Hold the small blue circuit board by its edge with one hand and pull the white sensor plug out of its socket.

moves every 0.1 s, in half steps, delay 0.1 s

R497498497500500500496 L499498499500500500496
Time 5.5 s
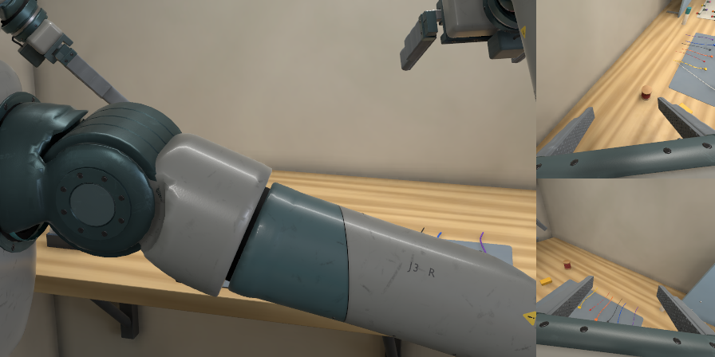C518 R561540497493545589599495510128e570585398 L437572579564572527540499408128e365595527

R492502500497502500500 L511496494499498501500e503492503
R479506505492506500493 L531496485497494506493e506478508
R463518509486512500500 L557494472496488510500e507460515
R451528514480516500493 L577494457495484514493e509446520
R442540517476520502500 L585496446495480514500e510438521
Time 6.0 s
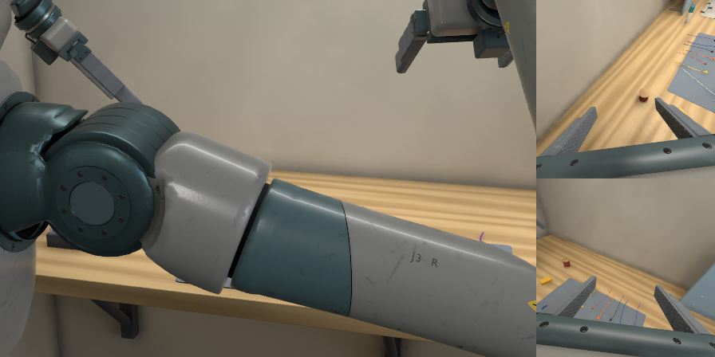C518 R557543498497550587600496506110e571582398 L444571576560575528544499410110e366592528

R438546518475522503493 L582500437497478511493e516438518
R438552518473522505500 L575504430499476507500e517446514
R438558518475522506493 L566508425502474504493e517450511
R440562520475522506500 L558510419504474501500e516454510
R440566520476524508493 L550514415507474501493e520452508
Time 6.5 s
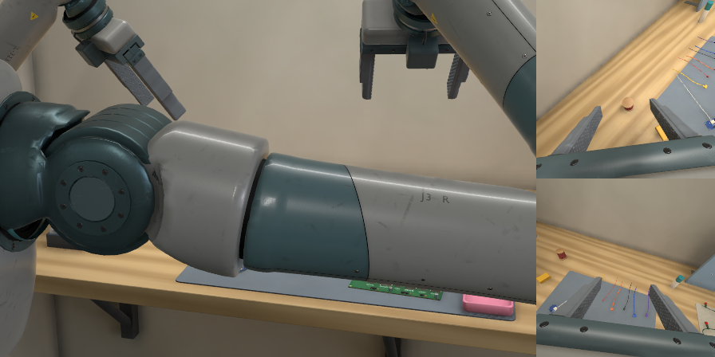C518 R545553502509565575599498490096e574565396 L461572563548579537559502419096e369580532

R441570518475524509500 L543518411508476500500e521452507
R440572517476524510493 L539522410510476498493e521448507
R437574517478524512500 L533526407510478496500e520452505
R437576517479524510494 L529530406511480494494e524448504
R434576517479524510500 L525534405513482493500e530448501
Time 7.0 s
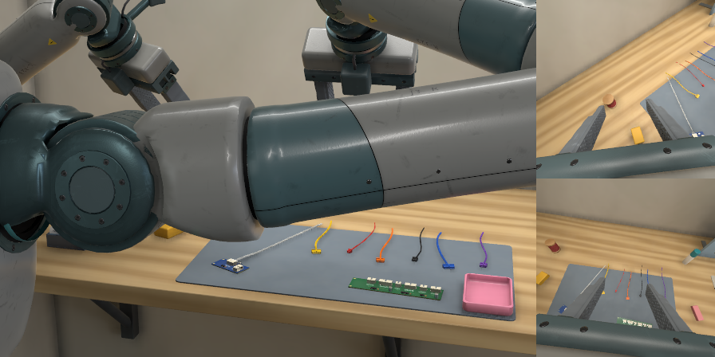C518 R533569507517578560596501472076e574535400 L470577545540576551573507432076e373569533

R434576517478524512500 L522538405512484490500e537450496
R432574516479524513500 L520542406512486490500e546450492
R431576514479524513500 L519546408511490488500e551450488
R427574513480524512500 L518550409511494488500e553450485
R425572512480524512500 L519552410508498488500
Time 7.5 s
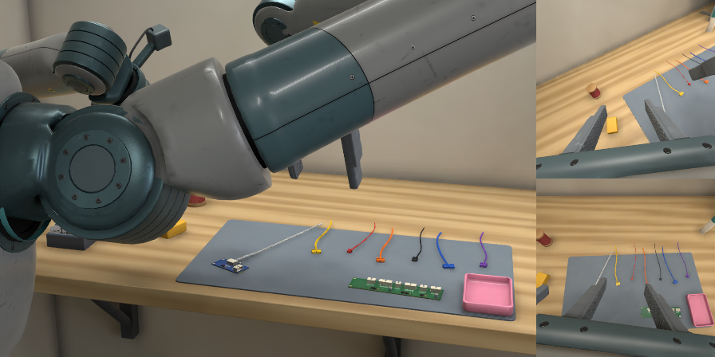C518 R520585510520588544589503454076e566507420 L475586526539567563580508441076e381559533

R421568510480524512500 L522558413507502487500e559458479
R420566509480524512500 L525562416505506486500e559452476
R420558506482522510500 L527562423504510487500e550438479
R422552503483520512500 L527562431503514489500e543460481
R432542502486516509500 L524554446500516492500e531484485
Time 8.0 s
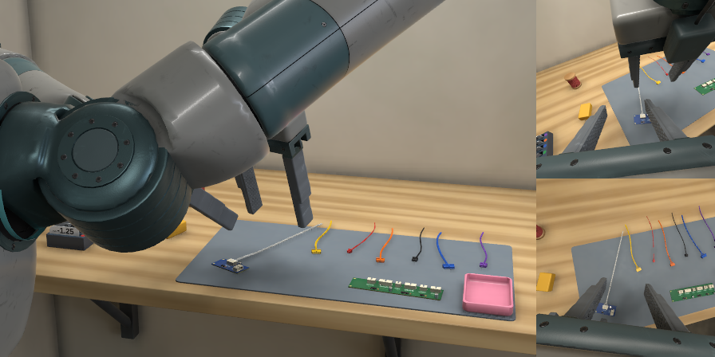C518 R504600512520594527579501439076e552496447 L481598508547559565579504439076e393549528

R443530501489514506500 L522542460498514493500
R460518501493508504500 L515528473498512496500
L507516484
hold
hold
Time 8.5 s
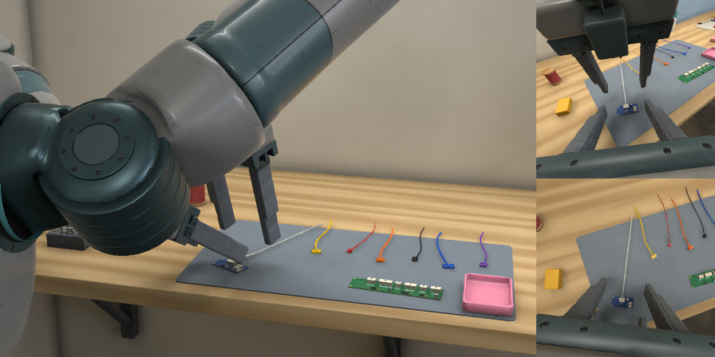C518 R495605513518596519574500433076e544495461 L485606502555557561574500433076e398549526

hold
hold
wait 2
R497498497 L496496499
R497496497
L496496499
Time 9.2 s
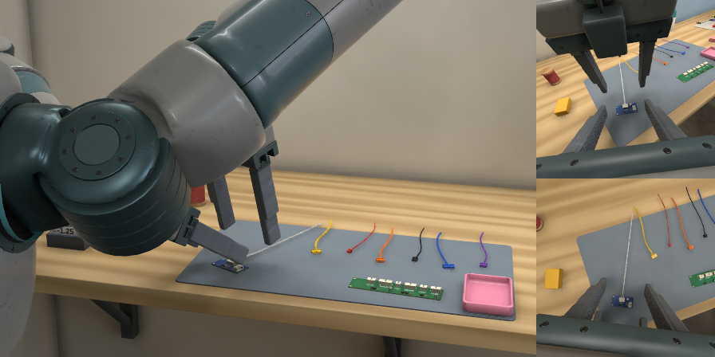C518 R495605513517597520574500433076e544496461 L485606502555557561574500433076e398549526

hold
hold
R494502497500498500489 L506502506500498500494
R493504496500496500473 L510508512500496500489
R490508493500494500500 L515516517500494500500
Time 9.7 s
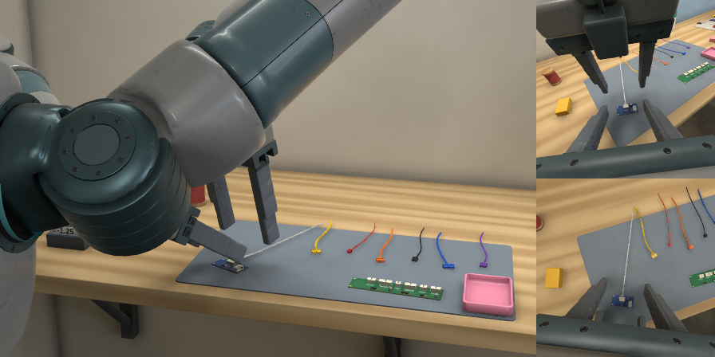C518 R494605512517597520575500434058e544495461 L485606502555557561574500433065e398549526

R490510493500492500484 L515520517
R488514492500490500500 L512522511
R488514492500490500492 L507518507500498497500
R490514493500492500500 L503514503
R491512495500494500497 L500512500
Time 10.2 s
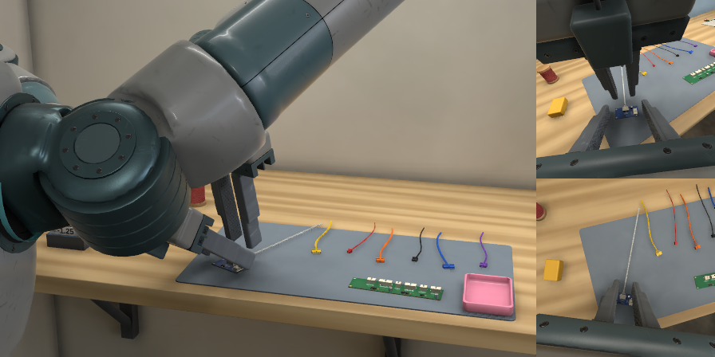C518 R493608511516597521579500438025e544497462 L488610505553557562576500435065e399552526

R493508496 L499510499500500500500
R494506497
R497502497500498500500 L497504497
R497500497
hold
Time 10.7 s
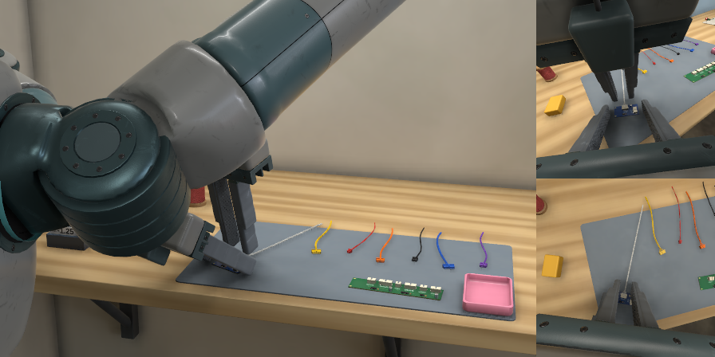C518 R492610511516597521580500440022e544498463 L488612505553557563576500435065e399554526

hold
hold
L497498497500500500490
L499498499500500500486
hold
L497498500499500501496
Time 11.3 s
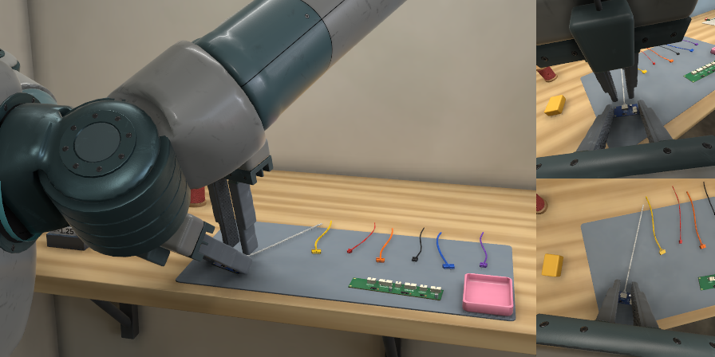C518 R492610511515597521580500441022e544498463 L488612505553557563576500435051e399554526

hold
hold
hold
L499498499501500499490
L499498499501500499490
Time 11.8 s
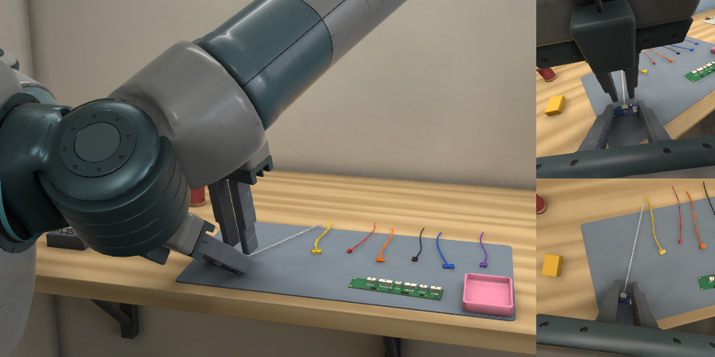C518 R492610511515597521580500440022e544498463 L488612505553558562576500435049e399554526

L499498499500500500490
hold
hold
hold
R499506499500500500497
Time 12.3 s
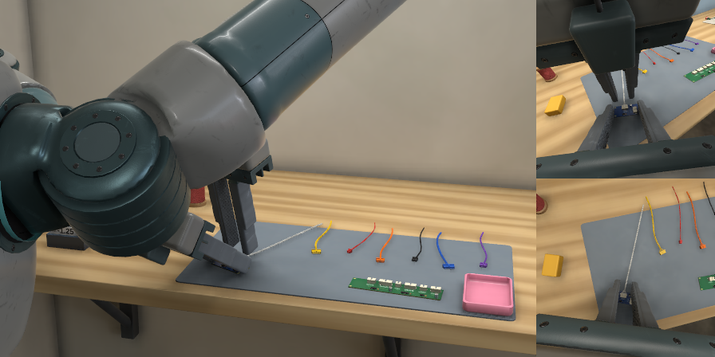C518 R492610511515597521580500441022e544498463 L488612505553558562576500435049e399554526

R498514496
R497516494
R494512494
R493506493
R493502493
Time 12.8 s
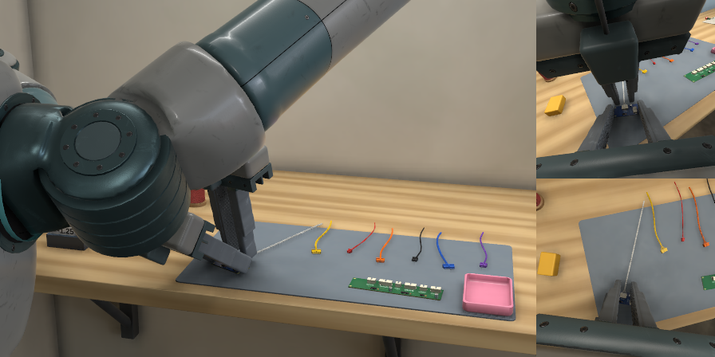C518 R492613510515597521580500441019e544499465 L488612505553558562576500435049e399554526

R493500493500500500497
hold
hold
L499498499
R496498496500500500497
hold
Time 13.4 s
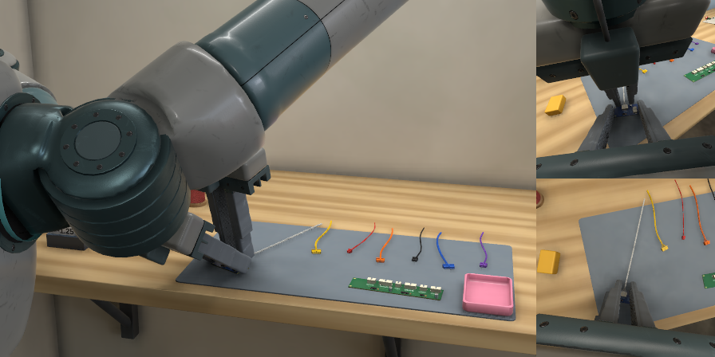C518 R491613509516597521580500441016e543499465 L488612505553558562576500435049e399554526

R496498496500500500497
hold
R497498497500500500497
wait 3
R499498499497500500496
R501498501497500500504
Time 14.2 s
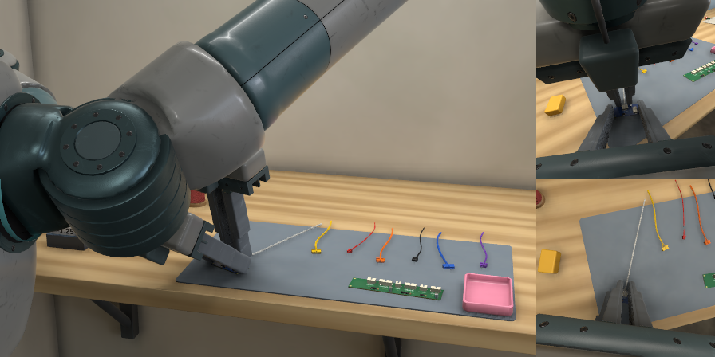C518 R491613509516596522580500441011e543499465 L488612505553558562576500435049e399554526

R504498504
R507498507
R509498508
R510498510
R510498512
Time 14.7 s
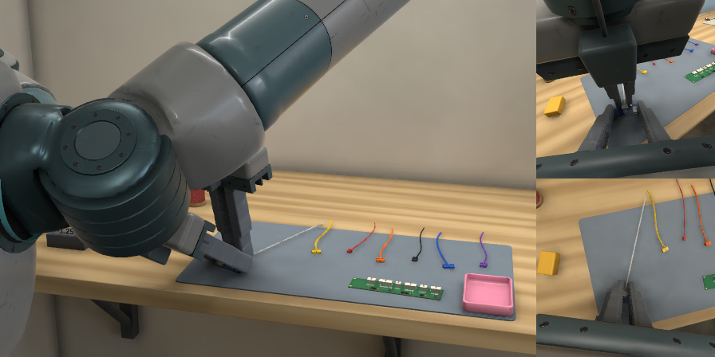C518 R491613510515597520581500441011e544499465 L489612506553557562576500435049e399554526

R512498514
R513498515
R507498510
R506498508
R506498508
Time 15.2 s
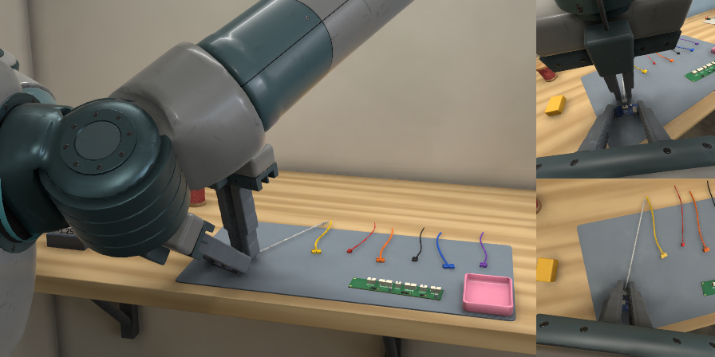C518 R494613513515597520580500441011e544500465 L488612505553558562576500435049e399554526

R507500507
R507500507
R507500507
R504500507
Re507510501
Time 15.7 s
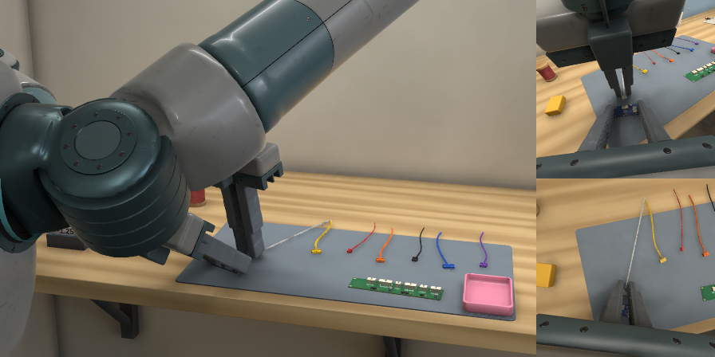C518 R496613515515597520580500441011e545500464 L488612505553558562576500435049e399554526

hold
hold
hold
R499498499501500499511 L499498499500500500513
hold
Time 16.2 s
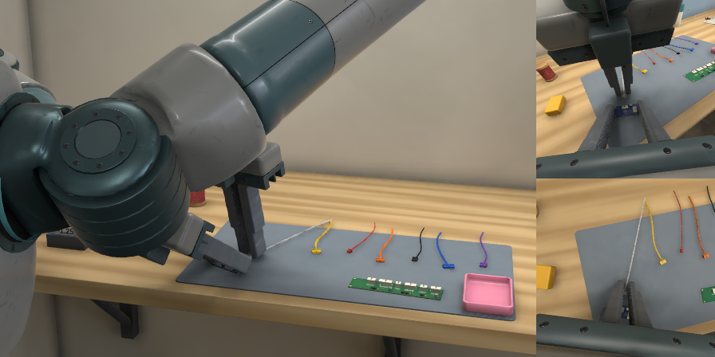C518 R496613515515597520580500441011e546501464 L488612505553558562576500435049e399554526

R499498499
hold
R499496499 L499496499
R499490499 L497490497
R499478499500500500507 L494480494501500499507
R497460500e500492492 L490462490e499474501
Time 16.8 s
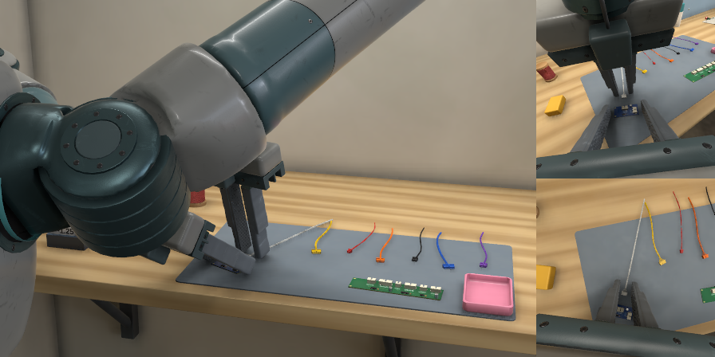C518 R496613515516597521581500441022e546501464 L488612505553558562576500435062e399553526

R497444500500500500508e501474473 L484446485500500500508e499464501
R497428497e501466465 L481432479e499456499
R497418497501500501505 L478426476500498500505e500454497
R497418497 L480424475e500450497
R499426499500500500500 L483432478e501444496
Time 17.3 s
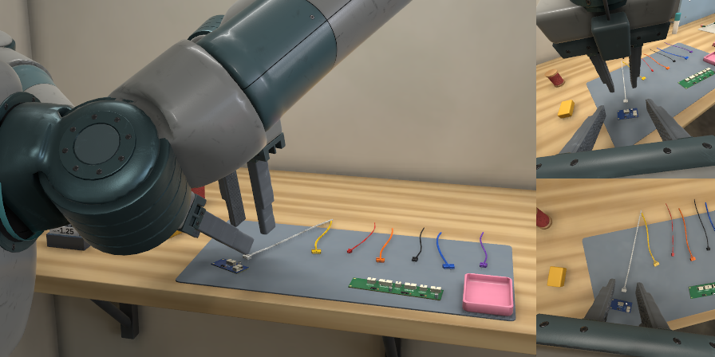C518 R496602515515597521581500441042e546496458 L485601502553557562576500435082e399546526

R499444499 L485448483500500500500e498450496
R499460499 L488464489e497464497
L493480493
R497488500500500500503 L496490496500500500503
hold
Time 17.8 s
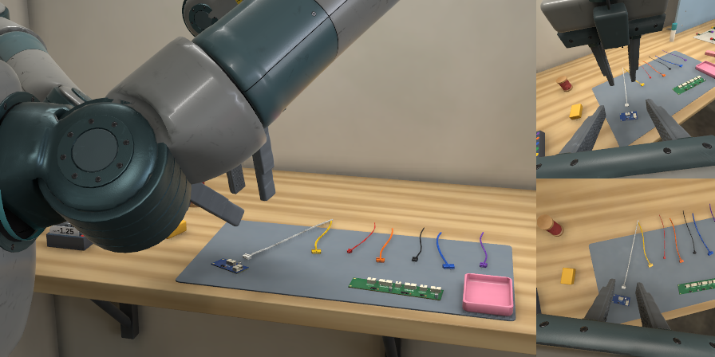C518 R496591515515597521581500441042e546491452 L483591499553558562576500435082e399537525

hold
hold
hold
hold
hold
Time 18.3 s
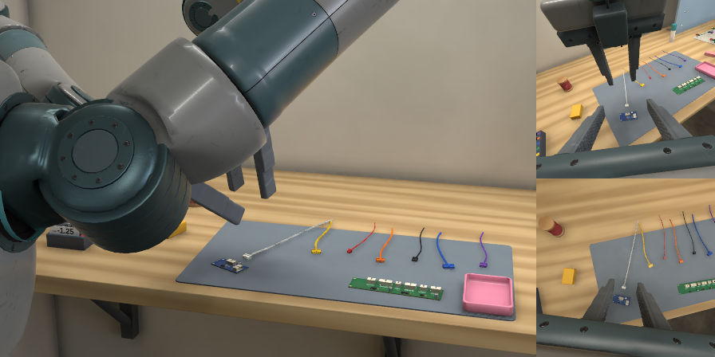C518 R496590515515597521581500441045e546491452 L483591499553558562576500435085e399537525

hold
hold
hold
hold
hold
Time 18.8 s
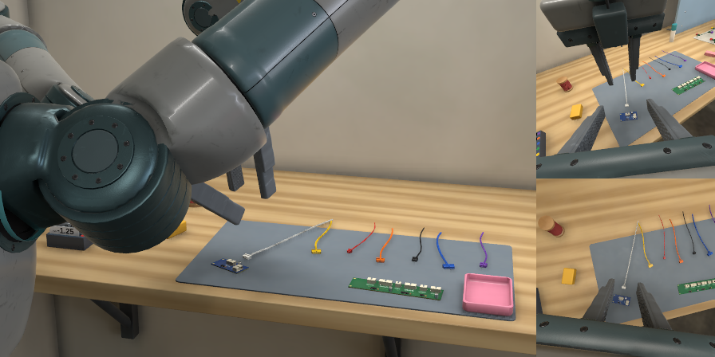C518 R496590515515597521581500441045e546491452 L483591499553558562576500435085e399537524

done
